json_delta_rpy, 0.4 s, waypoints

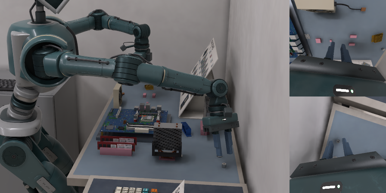R 605 -481 59, 8 -32 -94, -97 -23 0, 29. L 453 189 125, 1 0 -100, 49 87 1, 21. Base. Camera 101 -1721 708, 18 93 -33, 98 -19 0

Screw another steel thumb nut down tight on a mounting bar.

{"right": {"position": {"x": 1.7, "y": -0.7, "z": -39.3}, "rotation": {"roll": -0.5, "pitch": 0.1, "yaw": 0.0}}, "base": {"forward": -0.1, "left": -0.1, "turn_left": 0.0}}
